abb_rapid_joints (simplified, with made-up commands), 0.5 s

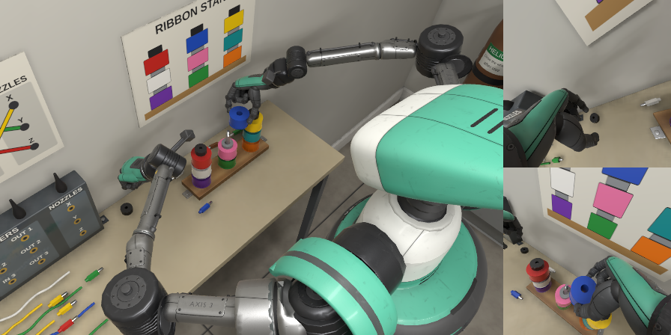R joints 100 54 -111 99 85 -34 44, 546 -139 196, -7 36 -93, 98 20 0, 35, tips 15 11 125, 15 77 126, 6 45 64, -10 43 57, -22 41 52. L joints 71 43 -83 94 39 -71 74, 570 173 126, 0 0 -100, -97 -26 0, 29, tips 15 -16 125, 15 -77 125, 7 -44 74, -10 -41 66, -21 -39 60. Torso joints 362. Base. Camera -37 484 1081, 39 -46 -80, -71 -70 7
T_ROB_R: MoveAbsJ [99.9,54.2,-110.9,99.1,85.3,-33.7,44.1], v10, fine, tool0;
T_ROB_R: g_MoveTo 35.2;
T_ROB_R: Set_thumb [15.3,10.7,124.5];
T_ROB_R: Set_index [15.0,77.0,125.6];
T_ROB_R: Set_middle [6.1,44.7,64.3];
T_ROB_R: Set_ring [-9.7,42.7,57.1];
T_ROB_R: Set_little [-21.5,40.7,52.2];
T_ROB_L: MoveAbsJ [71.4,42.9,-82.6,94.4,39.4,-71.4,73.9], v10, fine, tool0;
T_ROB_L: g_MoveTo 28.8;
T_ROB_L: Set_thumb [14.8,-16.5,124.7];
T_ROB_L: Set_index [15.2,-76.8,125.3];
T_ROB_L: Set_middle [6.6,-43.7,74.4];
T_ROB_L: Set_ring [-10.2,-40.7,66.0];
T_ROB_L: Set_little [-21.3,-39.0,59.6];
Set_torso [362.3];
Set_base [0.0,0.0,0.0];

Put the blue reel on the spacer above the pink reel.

T_ROB_R: g_MoveTo 19.9;
T_ROB_R: Set_thumb [15.3,19.7,124.5];
T_ROB_R: Set_index [15.7,69.4,124.7];
T_ROB_R: Set_middle [6.1,44.8,64.3];
T_ROB_R: Set_ring [-9.7,42.9,56.9];
T_ROB_R: Set_little [-21.2,40.7,52.2];
T_ROB_L: MoveAbsJ [70.2,38.6,-82.6,87.3,36.8,-81.6,90.2], v80, fine, tool0;
T_ROB_L: g_MoveTo 28.5;
T_ROB_L: Set_thumb [15.1,-16.6,124.7];
T_ROB_L: Set_index [15.2,-76.7,125.3];
T_ROB_L: Set_middle [6.6,-43.7,74.5];
T_ROB_L: Set_ring [-10.3,-40.8,65.9];
T_ROB_L: Set_little [-21.0,-38.9,59.6];
Set_base [0.0,0.1,0.0];
